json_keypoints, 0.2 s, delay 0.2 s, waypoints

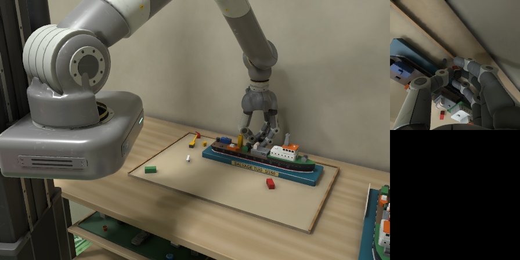R 469 501 54, 6 2 -100, 97 25 6, 11, tips 0 -14 175, 30 6 176, 0 21 179, -30 4 176. Base. Camera 332 -660 567, -6 92 -39, 100 7 1
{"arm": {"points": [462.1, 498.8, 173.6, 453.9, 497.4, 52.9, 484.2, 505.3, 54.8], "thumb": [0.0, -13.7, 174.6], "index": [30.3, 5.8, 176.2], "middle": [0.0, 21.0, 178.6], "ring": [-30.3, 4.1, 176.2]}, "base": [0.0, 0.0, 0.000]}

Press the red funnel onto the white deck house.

{"arm": {"points": [431.8, 476.0, 250.7, 428.6, 476.0, 130.3, 448.3, 479.1, 131.5], "thumb": [0.0, -7.5, 172.4], "index": [30.3, 5.2, 175.8], "middle": [0.0, 9.8, 175.2], "ring": [-30.3, 3.5, 176.0]}, "base": [0.2, 0.0, 0.000]}
